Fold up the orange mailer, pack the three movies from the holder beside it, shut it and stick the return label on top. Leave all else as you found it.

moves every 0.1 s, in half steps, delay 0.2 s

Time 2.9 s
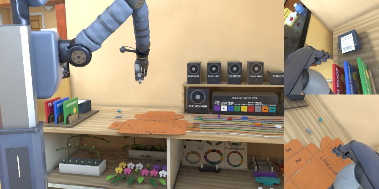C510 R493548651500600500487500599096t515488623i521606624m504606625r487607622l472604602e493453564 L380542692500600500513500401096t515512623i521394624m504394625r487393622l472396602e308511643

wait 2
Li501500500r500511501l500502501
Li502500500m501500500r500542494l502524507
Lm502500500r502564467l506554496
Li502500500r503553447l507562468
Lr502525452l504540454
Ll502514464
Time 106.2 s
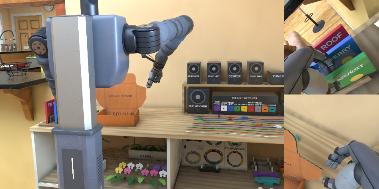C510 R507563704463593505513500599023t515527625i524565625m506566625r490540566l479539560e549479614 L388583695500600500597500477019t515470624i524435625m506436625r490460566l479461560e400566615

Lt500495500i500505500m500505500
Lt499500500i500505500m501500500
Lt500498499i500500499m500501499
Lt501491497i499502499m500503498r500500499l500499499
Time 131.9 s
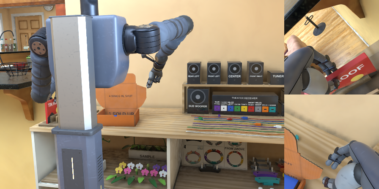C510 R507563704463593505513500599023t515527625i524565625m506566625r490540566l479539560e549479614 L359583702500600500597500476008t515465624i524442625m506442625r490460564l479461558e370559619

Lr500500497
Lr500500497l500500498
hold
L500494500r500499497l500500498
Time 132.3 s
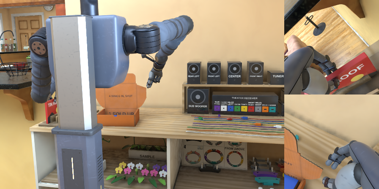C510 R507563704463593505513500599023t515527625i524565625m506566625r490540566l479539560e549479614 L359583702500600500597500476008t515465624i524442626m506442625r490460561l479461555e370559619

L500468500e490488509
L500440500
L500424500r499499499l500499499
L506428497500502500500
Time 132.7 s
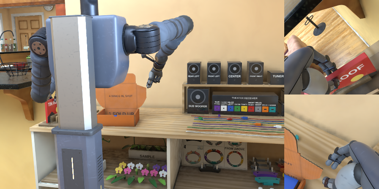C510 R507563704463593505513500599023t515527625i524565625m506566625r490540566l479539560e549479614 L359580702500600500597500476008t515465624i524442626m506442625r490459558l479461553e369558620

L530454492500510500500e519500510
L559480485500518503500r500499499l500499499e551524494
L589490477500526503500e577538485
L608490471501534501500e585540478
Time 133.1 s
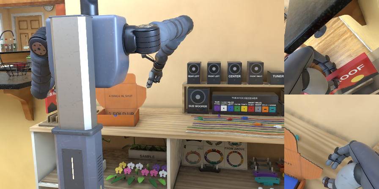C510 R507563704463593505513500599023t515527625i524565625m506566625r490540566l479539560e549479614 L361566701500600501596500473008t515465624i524442626m506442625r490458557l479460552e370555624

L621490467501538501500e584536474
L625490466500540503500e575528473
L622490466500540503500e561520475
L618492470501540501500
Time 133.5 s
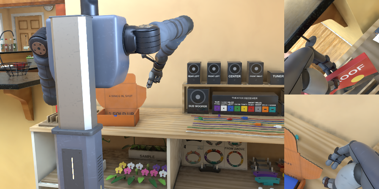C510 R507563704463593505513500599023t515527625i524565625m506566625r490540566l479539560e549480614 L383564695499600502587502451008t515465624i524442626m506442625r490458556l478459551e387563619

L616498477504544502500
L614500484504548502500
L614500489505554503500
L615500491507558502500
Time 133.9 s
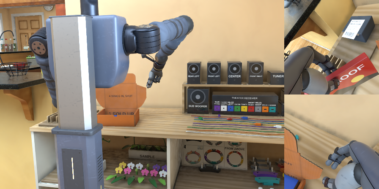C510 R507563704463593505513500599023t515527625i524565625m506566625r490540566l479539560e549479614 L409563689497600504567505426008t515465624i524442626m506442625r490458556l478459551e398567614

L614502492508560500500
L609502493508560500500e499500499
L601500496508556500500e473490521
L589500501508552500500e455480540
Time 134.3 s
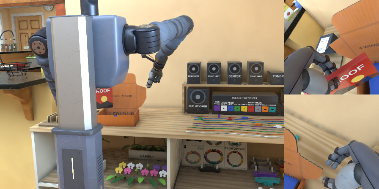C510 R507563704463593505513500599023t515527625i524565625m506566625r490540566l479539560e549479614 L435563687497599510531510405008t515465624i524442626m506442625r490458556l478459551e402568611

L574502501507544499500e454474544
L557502500504534499500e462474542
L530500500503518500500e477482526
Le490492509
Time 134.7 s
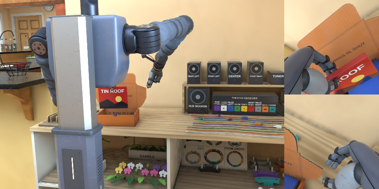C510 R507563704463593505513500599023t515527625i524565625m506566625r490540566l479539560e549479614 L455563686501599516493516402008t515465624i524442626m506442625r490458556l478459551e396565618

hold
L499500501
L500502503501500499500
L501508504506500497500
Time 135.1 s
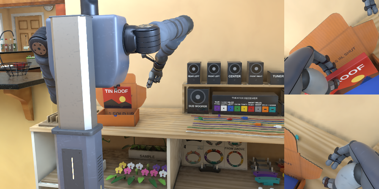C510 R507563704463593505513500599023t515527625i524565625m506566625r490540566l479539560e549479614 L459563686502598518485518403008t515465624i524442626m506442625r490458556l478459551e393562621

L503514506513502496500
L502522509521502497500
L502526509524502497500
L501536507523502496500
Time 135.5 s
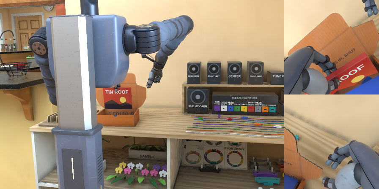C510 R507563704463593505513500599023t515527625i524565625m506566625r490540566l479539560e549479614 L459565687504597522484522404008t515465624i524442626m506442625r490458556l478459551e391563619

L500544506523502496500
L498548504521500497500
L500546506519500497500
L502534509513500496500
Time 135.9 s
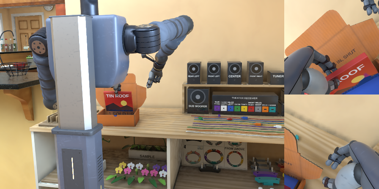C510 R507563704463593505513500599023t515527625i524565625m506566625r490540566l479539560e549479614 L460573690507592539484539409008t515465624i524442626m506442625r490458556l478459551e386567613

L502522511509500498500
L501516513
L501512510503500500500t501488496i499507497m499507497l500499500
L502504509499498501500t500496499i500503499m500502499
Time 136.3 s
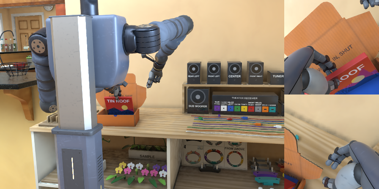C510 R507563704463593505513500599023t515527625i524565625m506566625r490540566l479539560e549479614 L460580692509587548485549414008t515465624i524442626m506442625r490458556l478459551e384569608

L503502506490498501500t500501500i500499500m500499500l500501500e508494517
L503506506486498502500t500502500i500498500m500498500l500501500
L501510504481498503500t500503500i500496500m500496500
L501512499479498503500t500504500i500496500m500495500
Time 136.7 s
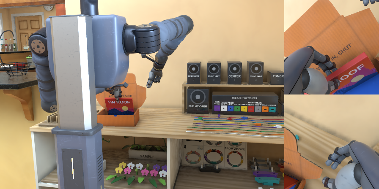C510 R507563704463593505513500599023t515527625i524565625m506566625r490540566l479539560e549479614 L460582694508588546485547413010t515466624i524442626m506442625r490458556l478459551e385569609

L502512493480498502500t500511500i500488500m500489500r500500503l501501503
L501514489481498503500i500490500r500501504
L496514487484498503500t500503500i500497500m500498500r500503504l501501506
L498512489486498502500t500507500i500494500m500493500r500501505
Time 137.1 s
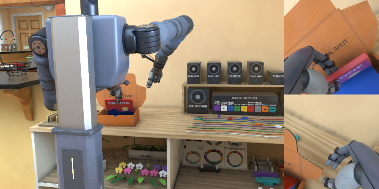C510 R507563704463593505513500599023t515527625i524565625m506566625r490540566l479539560e549479614 L461585693506594533486533407021t515472624i524436626m506435625r490458557l478460552e388568612

L499510493489500502500t500512500i500489500m500488500l501501503
L500510494490500501500t500512500r500500504l500500502
L499514496493500501500r500500502l500500502
L500516497493500501500r500500502
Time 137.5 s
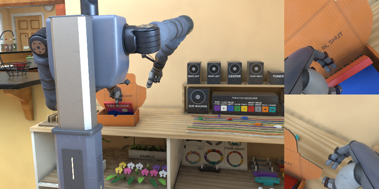C510 R507563704463593505513500599023t515527625i524565625m506566625r490540566l479539560e549479614 L460588690503597523486523404041t515482624i524426626m506426625r490460563l479461557e389567613

L500518497493500501500r500500502
L500516497493500501500
L499518496493500501500t500503500i500496500m500496500
L499520496494500500500t500507500i500493500m500494500
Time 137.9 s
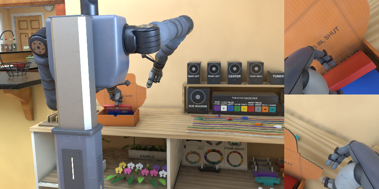C510 R507563704463593505513500599023t515527625i524565625m506566625r490540566l479539560e549479614 L460591689503599517486517402056t515490624i524419626m506418625r490460565l478461559e390568613

L500522497496500501500t500507500m500494500
L500522497t500506500
L500522497497500500500
L499522496497500500500
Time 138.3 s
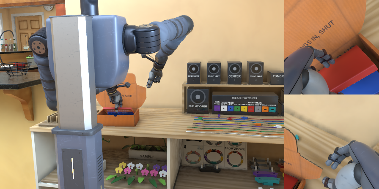C510 R507563704463593505513500599023t515527625i524565625m506566625r490540566l479539560e549479614 L460596688502599513486513402068t515496624i524413626m506413625r490460566l478461559e391568612

L499522496
L499522496506500500500t500498500e489504491
L497520494514500498500t500497500
L499516493519500497500
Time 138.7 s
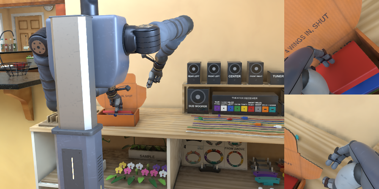C510 R507563704463593505513500599023t515527625i524565625m506566625r490540566l479539560e549479614 L460600688502599511486511402072t515500624i524412626m506412625r490460566l478461559e391569611

L499512490516500497500t500496500
L499508490507500499500m500501500
L499504490497500500500t500491501i499503500m500504500r500500498l501500499
L499500493t500486500i499506500m500507499r500500497l501500497
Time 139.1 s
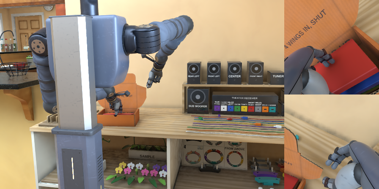C510 R507563704463593505513500599023t515527625i524565625m506566625r490540566l479539560e549479614 L460604686503597522486522404071t515497624i524412626m506412625r490460566l478461559e388571606

Lt500499500i500499500m500499500r499500500l500500501
L500502500499500501500i500497500r500500501
L500502500t500503500r500500502l500500502
hold
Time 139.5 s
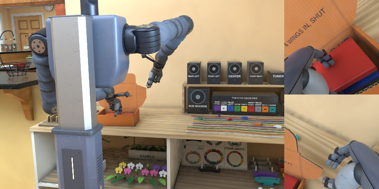C510 R507563704463593505513500599023t515527625i524565625m506566625r490540566l479539560e549479614 L460604685503598521486522403062t515492625i523415626m506414625r490460564l479461558e387571606

hold
hold
Re509508495 L500478500497500500500t500495500i500504500m500506500
L500456503493500501500t500489500i500510500m500512500
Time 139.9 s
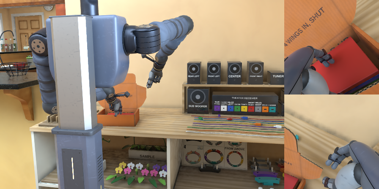C510 R507563704463593505513500599023t515527625i524565625m506566625r490540566l479539560e549479614 L460605685503598521486521403068t515495625i523412626m506412625r490460566l479461560e387571606

R501500501 L501444504491500502500t500489500i500510500m500512500
R501500504500502500500e506510497 L498440504490500501500t500489500i500511500m500512500
Re509516498 L474446510492502497500t500490500i500512500m500512500
L447456515491504492500t500490500i500512500m500505500
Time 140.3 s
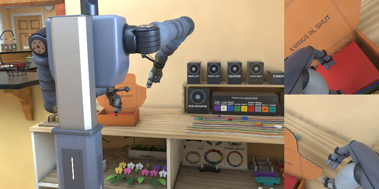C510 R507563704463593505513500599023t515527625i524565625m506566625r490540566l479539560e550481613 L460597685502599517486517402051t515487625i523420626m506422625r490460566l479461560e389569609

R499498501 L422462518491506490500t500491500i500507500m500506500
L407462522491506490500t500496500i500504500e417478507
L394464525492508488500t500499499i500502499m500502499
L391464528491508487500t500499500i500501500m500501500
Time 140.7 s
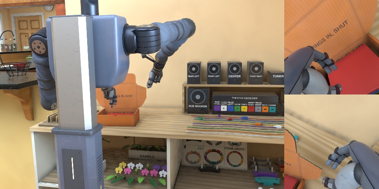C510 R507563705463593505513500599023t515527625i524565625m506566625r490540566l479539560e551483613 L450587688507599510484511402028t515475625i523433626m506431625r490460566l479461560e381567612

L392466529491508487500
L400464533492508488500
L417464534492506488500
L438464536492504488500
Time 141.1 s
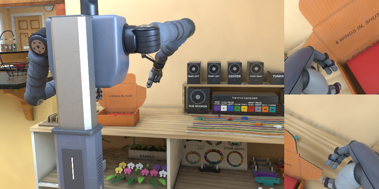C510 R507563705463593505513500599023t515527625i524565625m506566625r490540566l479539560e551483613 L427579694517599503479506402024t515473625i523434626m506434625r490460566l479461560e362560613

L471468545492498488500
L501468555494494487500
L518468559494492487500
L521470559495490488500
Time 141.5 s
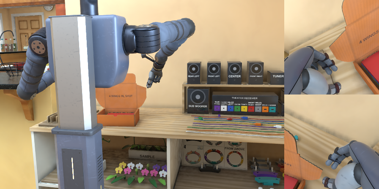C510 R507563705463593505513500599023t515527625i524565625m506566625r490540566l479539560e551483613 L414571702526597497477503403024t515473625i523434626m506434626r490460566l479461560e355553616

L517474552496490490500
L513478542498490491500
L507488523500494494500
hold
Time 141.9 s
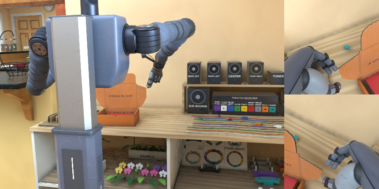C510 R507563705463593505513500599023t515527625i524565625m506566625r490540566l479539560e551483613 L418565714535594494484500401024t515473625i523434626m506434626r490460566l479461560e363550626

hold
L499500499500500500500
R497502500t500505500i500496500m500496500 L501500499t500495500i500505500m500505500
R483510502t501506499i499498500m500498500e495516507 L517510498500498500500t500495499i500503499m500502499
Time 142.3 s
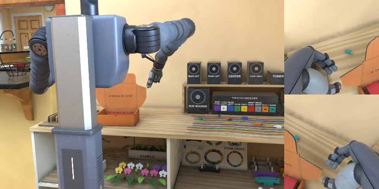C510 R507563705463593505513500599023t515527625i524565625m506566625r490540566l479539560e551483613 L419563717537593495486500401024t515473625i523434626m506434626r490460566l479461560e365549628

R467520505t501512497i499495499m500495498r500500498l500500498e487522512 L533520495500496500500t500489497i500507498m500505498r500500498l500500498
R460524506499502501500t500503499i500498499m500499499r499500500l500499500e482528516 L540524494497494500500t500498499i500503499m500501499r500499500l501500500
R461522508t500506498i500496499m500496499r500500499l500500499e484526512 L539522495497494500500t500493498i500504499m500504499r500500498l500500499
R474514504t499497501i500499500m500499501r500500501l500500501e488516508 L524514497t500503501i500500501m500501501r500500501l500500501
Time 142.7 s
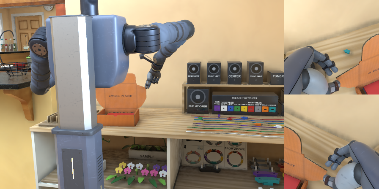C510 R503566705463593505513500599014t515533624i523563625m506563625r490540566l479539559e550485614 L423565717537593495488500401014t515467624i523438625m506437625r490460566l479461559e367551628

Rt500500501i500498501m500497501e494506505 Lt500500501i500502501m500503501
Ri500498501m500497501 Lt500501502i500502501m500503501
Rt500502501i500497500m500496500 Lt500498501i500505500m500504500
Rt500503501i500495500m500495500 Lt500496500i500505500m500505500
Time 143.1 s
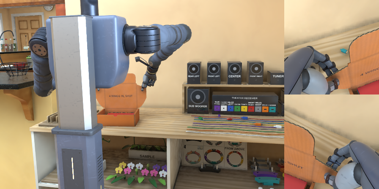C510 R498569707462593505514501599010t515535623i523560625m506560625r490540565l478539559e547489616 L428569716537593495490499400010t515465623i524441625m506440625r490460566l478461559e370552628

Rt500504500i500495500m500495500 Lt500495500i500505500m500505500
Rt500505500i500495500m500495500 Lt500495500i500505500m500505500
Rt500505500i500495500m500498500 Lt500499499i500502499m500501499
Rt501508497i499497498m499497498r500500499l501500499 Lt501491497i499505498m499503498r500500498l501500499
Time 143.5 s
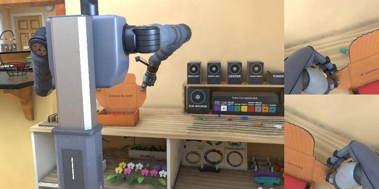C510 R498569707462593505514500599002t515538625i524555626m507555625r490540566l478539559e547489616 L428569716537593495490499400002t515462624i524446626m506445625r490460566l478461559e370552628

R500500500500502500500t502516494i498493497m499493496r500500497l501500497 L500500500500498500500t502482493i498508496m499506496r500500497l501500497
R499502496494514500500t502522490i497491495m499490494e500502500 L500500497496488501500t502479491i497509496m499508496
R498500491490526501500t502520491r500500497 L499498493490476501500i497510496r500500497
R498500489486538502500t502520492i498490496m499489495r500500497l501500498 L501500489486466502500i497511496m500510496r500500497l501500497
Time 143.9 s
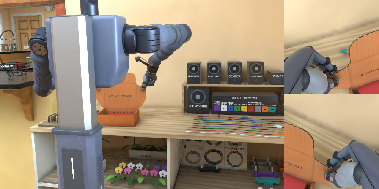C510 R498569707462593505515500599000t515540624i523554625m506554625r490540565l479539558e547489616 L428569716538593495491499400000t515461624i524448625m506447625r490460564l479461558e371552628

R496500487481544503500l501500498 L502500487481458503500m500510495
R494500487480546502500t503520492r500500497l500500498 L502500487481456503500i498510496m499510495r500500497
R494502487481548503500t504521491i499492497m499488494r500500497l500500498 L504500486483456502500t503480492i498508496r500500497l500500498
R490502485484546503500 L505502485483456502500
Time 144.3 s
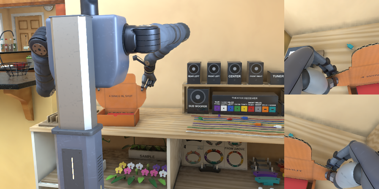C510 R497569705462593505539511591000t514540624i523552625m506554626r490540561l479539555e545487617 L428569714537593495515489402000t514461624i523449625m507446625r490460561l479461555e374553628

R488502484486544502500i499494498r500501497l500501498 L507502483486456502500
R485504484487544504500 L510502481487456501500t506479492i499506498m499512494r500499498l500499499
R483504483487544504500e480516510 L512502481487456498500
R480504483487542504500t507522491i498495498m500486493r499501499l500501499e484530509 L514502480487458498500
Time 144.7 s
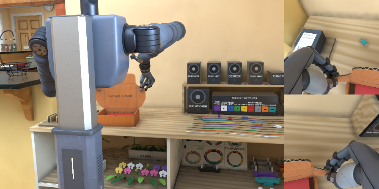C510 R496569702463593508567521571000t512540624i524550624m505555626r490540558l479539553e540486620 L428569711537593497546479414000t512461624i522451624m506445625r491460558l479461553e381554630

R481504485488540505500e485528508 L514504480489460499500t507479492r499499499l500499499
R481506485490538507500 L514504482489462499500
R481506485493536507500i498494497r500502499l500501499 L515506484490464498500
R480506486493534507500 L515506484492466497500r500498499l500499499e522498507
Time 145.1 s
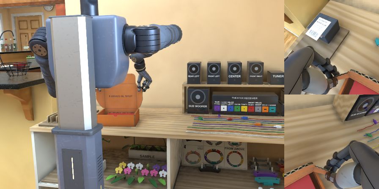C510 R494569699464593512586527544000t513540624i523551625m506555626r490541557l478541552e536490622 L430569707538592502571473435000t513461624i523450625m505445625r490459557l479460552e389555630

R481508488493534507500 L515506484492468497500e519496507
R481508488493532507500 L516506485492470497500e514494506
R478510482494528505500 L518510481493472495500e470478521
R473518470503524506500 L517518468502476493500t506479491i498508496e456492507
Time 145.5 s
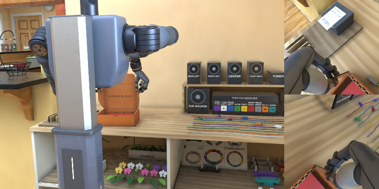C510 R491569696465592518593532518000t514540624i523552625m506555626r490543556l478542551e532491624 L432569704538592508585468457000t514461624i523449625m505445625r490457556l478458551e394554631

R470528460514520504500 L514528455512480492500e470524473
R476538452525510501500e520516493 L511538450523490493500e471548443
R482550447531500499500e543566483 L506546449532498493500e454554428
R483556451533496500500i499490497m500489494e557640465 L501552453534502493500i497510496m501508495
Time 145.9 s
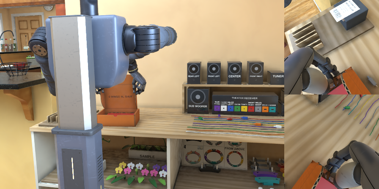C510 R487571691468590529594533501000t514539624i523553625m506554626r490543556l478542551e531492624 L434571698539590519590466473000t514462624i524448625m504447625r490457556l478458551e388554631

R488556460534498499500e550674448 L501554462533504495500
R495556467536498498500e529672434 L499554466533504495500
R496560471538498498500e513662421 L499560469537504494500
R494560473543498497500e501648411 L496560471542504492500
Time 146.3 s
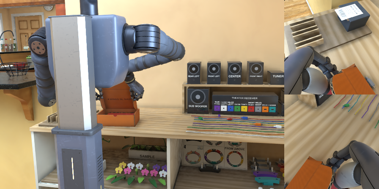C510 R485579682471580552595529509000t517539625i524554626m507553625r490543556l478542551e541515617 L434579689542580543590471467000t515462624i524448625m506447624r490457556l478458551e378564615

R494558476541496495500e490626407 L497558476540504494500
R497552481536494495500t501516494i497493497m498492496e484600415 L500552482534506496500
R496534490520494495500t500505499i499498499m499497499e489560443 L502536490520504498500
R496516496506496497500t500499500i500501500m500501500e493528471
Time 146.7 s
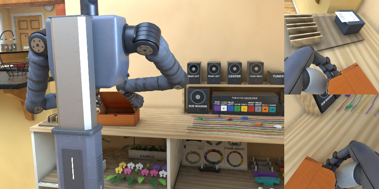C510 R485590677474562574596521516000t517539625i525553626m508554625r490543556l478542551e541546600 L432589684545562564588479458000t515462624i523448625m506447624r490457556l478458551e368569599

R497506500500496500500t501498500i501502500m501502500e497514484
R499504496499494499500t501497500i500503500m501504500e502512482
R500494476497492500500t500496500i500505500m500505500e516514470
R501484456497488503500t499488500i500512500m500514499r500499502l500499501e527516455
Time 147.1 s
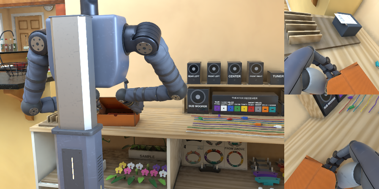C510 R485593676474555579596517520003t516537625i525555626m508555626r490543556l478542551e539554592 L432593683546555570588482456000t515462624i523448625m506447624r490457556l478458551e366569595

R506478449499486501500t499486499i499518498m499516499r500498506l501498505e532518442
R514474455496484498500t499499500i499503500m498502500r500498504l500498504e532514442
R534476478488480487500t499495500i499504500m498503500r500498507l501498506e538500455
R554476503482474476500t499490500i499508500m499509500e549476483
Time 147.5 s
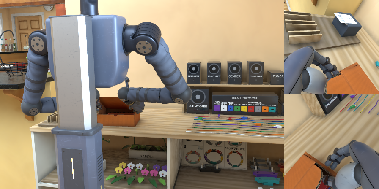C510 R485590668467556576594518527025t516528625i525567626m508568625r490542558l478541552e543558583 L432593683546555570588482456000t515462624i523448625m506447624r490457556l478458551e366569595

R561476518476470470500t500481500i499517500m500518500r500499505l501500504e558452508 L503504500
R553468523475466469500t500499500i499500500m500501500r500500502l500500502e554438524
R521448530476458470500t500497500i500502500m500502500e540432542
R489432536476448473500t500492500i500507500m500507500
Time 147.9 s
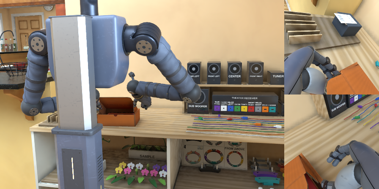C510 R494586666464570561590509543045t515518625i524577626m507577625r490540565l479539558e553553578 L432593683546555570588482456000t515462624i523448625m506447624r490457556l478458551e366570595

R472428541480444475500t500483500i500517500m500517500
R462438539483444478500
R454464530490446482500t500492499 Lt504478491m499508497
R448488523495448488500
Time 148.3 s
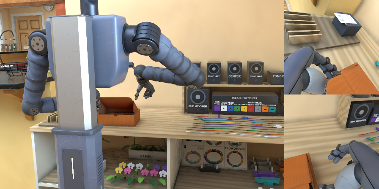C510 R495573672463586535570501571062t515508625i524586626m507586626r490540566l478539559e559539589 L433593683546555570588482456000t515462624i523448625m506447624r490457556l478458551e366569595

R442498517499450493500e488478529
R438498515499452496500e485478532
R444500512499458496500
R457500509500468497500
